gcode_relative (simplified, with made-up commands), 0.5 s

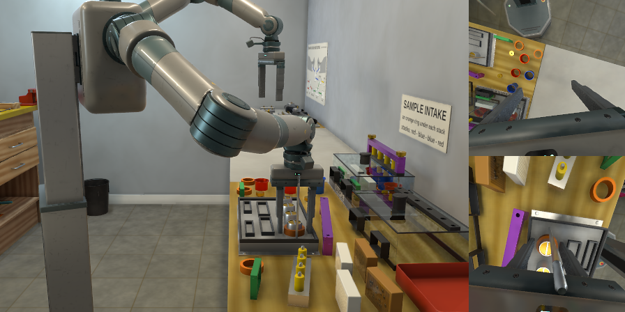R 422 -446 42, 0 0 -100, -92 40 0, 64. L 655 135 326, 0 0 -100, 0 100 0, 128. Base. Camera -164 -1388 483, 39 89 -22, 92 -40 0

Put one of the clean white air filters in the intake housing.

T1 G91 G1 X-0.7 Y-0.1 Z20.0
